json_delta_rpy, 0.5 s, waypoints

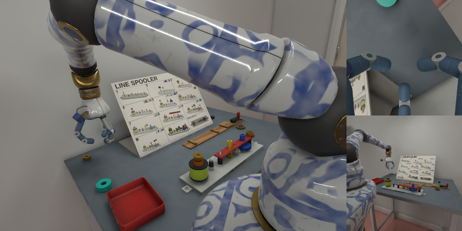R 612 -109 905, -1 0 -100, 99 -14 -1, 40, tips 0 -28 133, 24 14 133, -24 14 132. Base. Camera 131 288 1185, 43 -83 -35, -90 -43 -8

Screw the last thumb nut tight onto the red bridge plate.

{"arm": {"position": {"x": 15.6, "y": 9.9, "z": -13.0}, "rotation": {"roll": 0.1, "pitch": -0.7, "yaw": 1.6}, "thumb": {"thumb_x": 0.0, "thumb_y": 0.1, "thumb_z": 0.0}, "index": {"index_x": 0.1, "index_y": 0.0, "index_z": -0.1}, "middle": {"middle_x": -0.3, "middle_y": 0.1, "middle_z": 0.1}}, "base": {"forward": 0.3, "left": 0.0, "turn_left": 0.0}}
